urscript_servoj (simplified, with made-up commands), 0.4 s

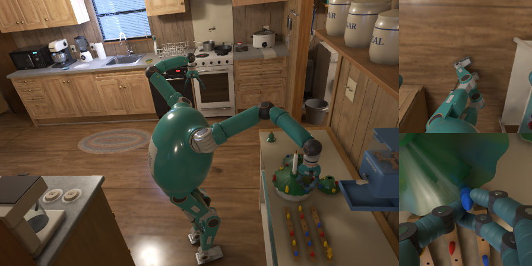R joints 126 28 117 91 74 79 123, 431 -544 105, 4 3 -100, 86 -51 2, 0, tips 0 -8 144, 12 13 147, -12 -2 142. L joints 76 146 -54 111 -52 93 -32, 237 525 270, 0 0 -100, 89 -46 0, 126, tips 0 75 145, 12 -74 147, -12 -74 147. Torso joints 435. Base. Camera -233 -1244 1000, 22 82 -53, 94 -32 -12
right: servoj([2.2019, 0.4807, 2.0426, 1.5815, 1.2943, 1.3787, 2.1540])
right: rq_move(255)
right: set_thumb([0.000, -0.008, 0.144])
right: set_index([0.012, 0.013, 0.147])
right: set_middle([-0.012, -0.002, 0.142])
left: servoj([1.3281, 2.5462, -0.9464, 1.9359, -0.9125, 1.6253, -0.5609])
left: rq_move(0)
left: set_thumb([0.000, 0.075, 0.145])
left: set_index([0.012, -0.074, 0.147])
left: set_middle([-0.012, -0.074, 0.147])
set_torso([0.435])
set_base([0.000, 0.000, 0.0000])

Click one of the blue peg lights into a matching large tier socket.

right: servoj([2.1697, 0.4801, 2.0699, 1.5813, 1.3236, 1.3556, 2.1465])
right: set_thumb([0.000, 0.010, 0.135])
right: set_index([0.012, -0.014, 0.133])
right: set_middle([-0.012, -0.011, 0.137])
left: servoj([1.3254, 2.5434, -0.9403, 1.9369, -0.9119, 1.6269, -0.5554])
